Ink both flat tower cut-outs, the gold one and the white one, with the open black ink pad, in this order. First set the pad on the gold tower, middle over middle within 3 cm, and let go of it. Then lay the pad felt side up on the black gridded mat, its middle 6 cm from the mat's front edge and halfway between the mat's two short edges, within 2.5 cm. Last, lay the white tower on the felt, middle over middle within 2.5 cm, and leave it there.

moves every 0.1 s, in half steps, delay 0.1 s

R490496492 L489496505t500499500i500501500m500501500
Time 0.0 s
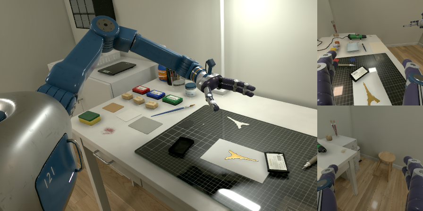C526 R544597245591527467469490406126t500425646i512574647m488574647e439527227 L547590427551522417415504448126t500575645i512426647m488426647e443536473

R490498488 L490500511502496506500t500495500i500505500m500505500
L495504503504494507500
L500510493507490512500t500495500i500505500m500505500
L507520489512484519500t500496501i500503501m500503501
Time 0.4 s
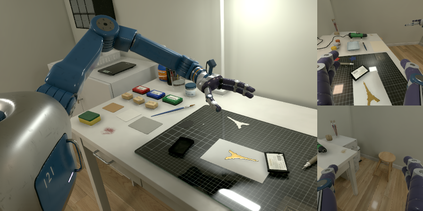C526 R544597245590527467468490406126t500425646i512574647m488574647e439527227 L548592427553527420416501445122t500570646i512431647m488431647e443535473

L512524485515480524500t500487503i500510502m500510502
L516526480519478526500t500497501i500503501m500503501
L516528480519478526500t500491502i500508501m500508501
L517530482518478524500t500507498i500495499m500495499
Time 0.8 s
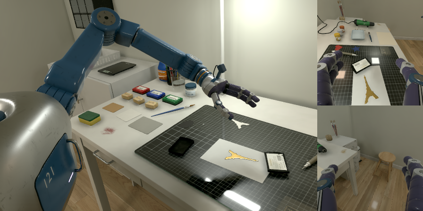C526 R544597245590527467468490406126t500425646i512574647m488574647e439527227 L554598422558545432426495433108t500563648i512437648m488437648e447527467

L519530481518478524500t500506498
L522530479518478524500i500494498m500494498
L521528477518478524500
L521528477518478524500
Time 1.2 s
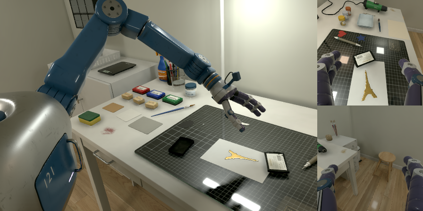C526 R544597245590527467468490406126t500425646i512574647m488574647e439527227 L559606418557563447438491422118t500568646i512433647m488433647e457518453

L522528479519478526500
L523530481518480524500
L523528481518480524500
L520528480518478524500
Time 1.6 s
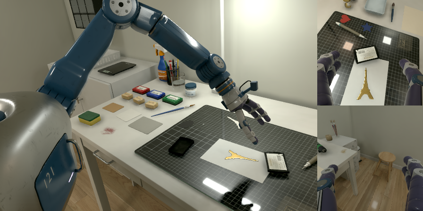C526 R544597245590527467468490406126t500425646i512574647m488574647e439527227 L565613413549580467453492412119t500569646i512433646m488433646e468514435

L519526481518478524500
L515526483517478523500
L513524487517478523500
L510520489517480523500
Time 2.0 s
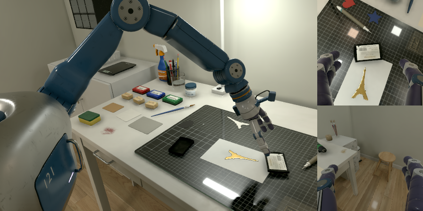C526 R544597245590527467468490406126t500425646i512574647m488574647e439527227 L569619410540590482466496406119t500569646i512432646m488432646e476517419

L507516493513482518500
L504510495510486512500
hold
L497500499502498503500
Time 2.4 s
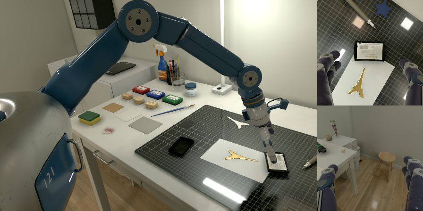C526 R544597245590527467468490406126t500425646i512574647m488574647e439527227 L570622409531595493476501403119t500569646i512432646m488432646e480520412

hold
hold
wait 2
L494496502
L494494502
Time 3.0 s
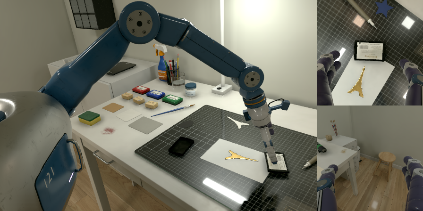C526 R544597245590527467468490406126t500425646i512574647m488574647e439527227 L570622409531595493476501403119t500569646i512432646m488432646e480520412

L494496502
hold
hold
Lt500499500i500502500m500502500
L498504501t500497501i500503501m500503501
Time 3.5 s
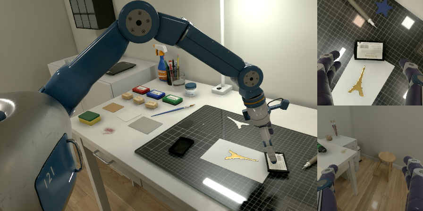C526 R544597245590527467468490406126t500425646i512574647m488574647e439527227 L570622409531595493476501403119t500569646i512433646m488433646e480520412

L504514500t500493502i500506502m500506502
L511528498t500498501i500502501m500502501
L517540497t500495501i500504501m500504501
L515544498t500492501i500506501m500506501
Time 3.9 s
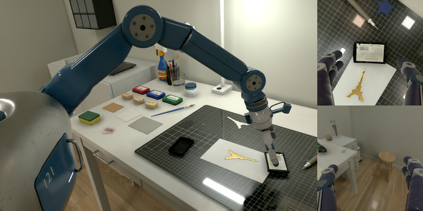C526 R544597245590527467469490406126t500425646i512574647m488574647e439527227 L573629408530595493475500403109t500563647i512437648m488437648e483525411

L512542497t500499499i500501499m500501499
L506532498i500499499m500499499
L499526498t500505498i500496498m500496498
L496518500t500502499i500498499m500498499
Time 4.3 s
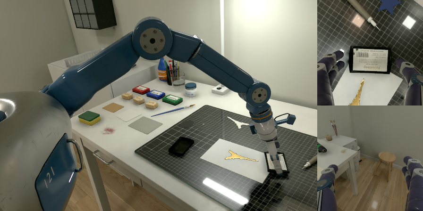C526 R544597245590527467469490406126t500425646i512574647m488574647e439527227 L575635408530595493475501403108t500563646i512438647m488438647e487531410

L496510500
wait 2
Lt500493500i500506500m500506500
Lt500494500i500501500m500501500
Lt500494501i500504501m500504501
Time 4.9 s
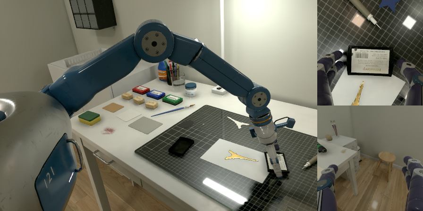C526 R544597245590527467468490406126t500425646i512574647m488574647e439527227 L575637408531595493476501403101t500559646i512440647m488440647e487532410

Lt500493500i500505500m500505500
Li500505500m500505500
hold
Lt500506500i500505500m500499500
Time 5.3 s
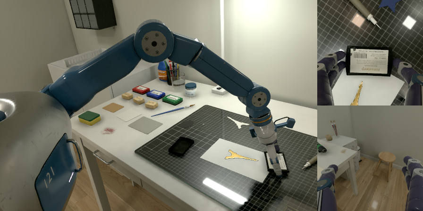C526 R544597245590527467468490406126t500425646i512574647m488574647e439527227 L575637408531595493476501403093t500554646i512444647m488444647e487532410

Lt500503500i500502500m500502500
Lt500497501i500505501m500506501
Lt500488500i500509500m500511500
Lt500488500m500510500
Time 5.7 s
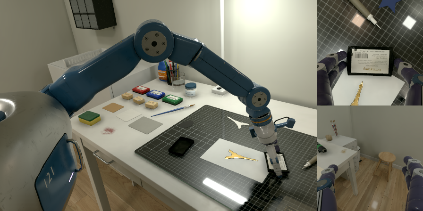C526 R544597245590527467468490406126t500425646i512574647m488574647e439527227 L575637408531595493476501403091t500555646i512447647m488447647e487532410

Lt500489500i500510500m500509500
Lt500488500m500509500
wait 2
L494494502499498498500
L490486504
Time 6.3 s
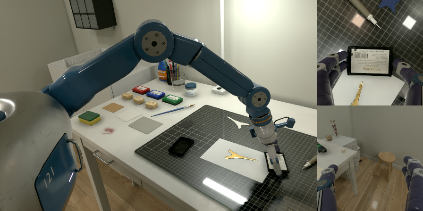C526 R544597245590527467468490406126t500425646i512574647m488574647e439527227 L575637408531595493476501403090t500554646i512448647m488447647e487532410

L482474509500492500500
L471464514500486500500i500507500m500511500
L453462523500480500500t500488500m500514500
L438468532500478500500t500490500i500502500m500512501
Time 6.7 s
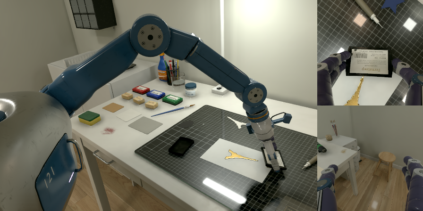C526 R544597245590527467468490406126t500425646i512574647m488574647e439527227 L571632410532595495483500402086t500553646i512453647m488446646e483524412

L429484540501476502500t500491500i500501500m500511501
L428500543501476502500t500493500i500499500m500509501
L436516538501476502500t500495500i500499500m500508500
L449524528501478502500t500496500i500498500m500508500
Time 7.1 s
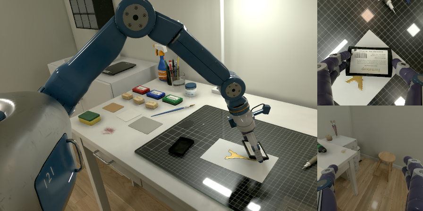C526 R544597245590527467468490406126t500425646i512574647m488574647e439527227 L558630418532595500499500400087t500553646i512453647m488445646e476516419

L466526517501484502500t500497500
L477524512501488502500m500507500
L486518509
L492508505
